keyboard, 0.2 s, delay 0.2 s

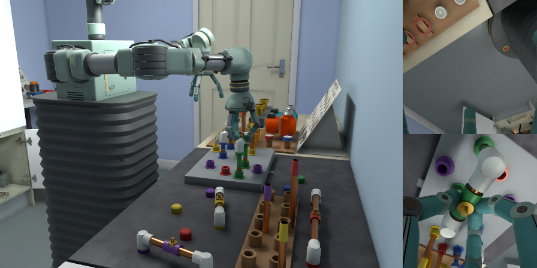R 125 295 1091, 5 100 -1, -95 5 30, 14, tips 0 -21 146, 7 11 142, -5 11 142. L 6 225 1535, 0 100 0, -34 0 -94, 142, tips 0 82 147, 71 -41 147, -71 -41 147. Base. Camera 441, 0 25 97, 100 0 0

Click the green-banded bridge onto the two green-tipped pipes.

R> f3 x14
